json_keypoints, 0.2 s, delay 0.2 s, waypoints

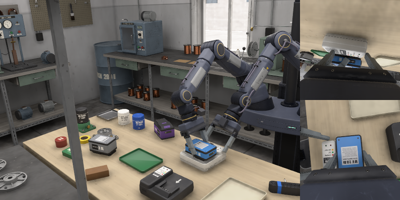R 633 -195 74, 9 43 -90, 98 -21 -1, 75. L 554 -164 64, 62 -24 -74, 25 96 -11, 97. Base. Camera 1616 319 676, -75 -58 -33, -60 80 -6
{"right": {"points": [622.2, -246.7, 181.4, 586.6, -184.8, 74.0, 679.3, -204.9, 73.5]}, "left": {"points": [479.6, -135.3, 153.2, 568.8, -107.9, 57.8, 540.1, -220.6, 70.3]}, "base": [0.0, 0.0, 0.000]}

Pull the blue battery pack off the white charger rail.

{"right": {"points": [629.7, -209.4, 180.3, 599.4, -148.7, 72.6, 682.3, -166.5, 72.6]}, "left": {"points": [477.7, -138.7, 144.6, 566.0, -109.5, 48.6, 535.4, -223.0, 58.4]}, "base": [0.1, 0.1, 0.001]}
